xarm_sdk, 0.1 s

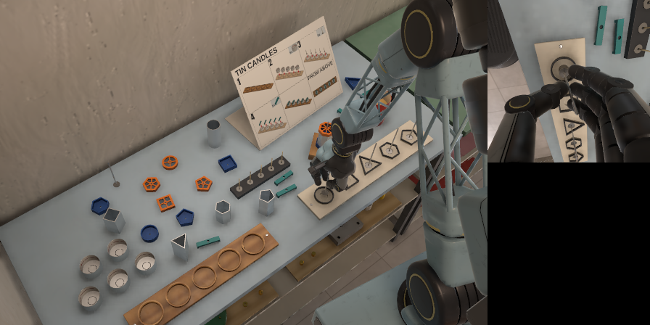R 543 -76 111, 13 0 -99, 99 1 13, 0, tips 0 -13 176, 30 8 178, 0 11 179, -30 9 177. Base. Camera -69 531 1349, 52 -27 -81, -46 -89 0
arm.set_servo_cartesian([542.7, -76.0, 111.1, 172.7, 0.0, 90.7])
arm.set_gripper_position(0)
arm.move_thumb(0.0, -12.8, 175.7)
arm.move_index(30.3, 7.6, 177.6)
arm.move_middle(0.0, 10.6, 178.9)
arm.move_ring(-30.3, 8.8, 177.1)
base.move(0.0, 0.0, 0.0)

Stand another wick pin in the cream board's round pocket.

arm.set_servo_cartesian([542.9, -75.9, 102.0, 172.0, -0.2, 90.7])
arm.move_thumb(0.0, -9.5, 174.4)
arm.move_index(30.3, 7.3, 177.5)
arm.move_middle(0.0, 6.5, 177.5)
arm.move_ring(-30.3, 8.6, 177.3)
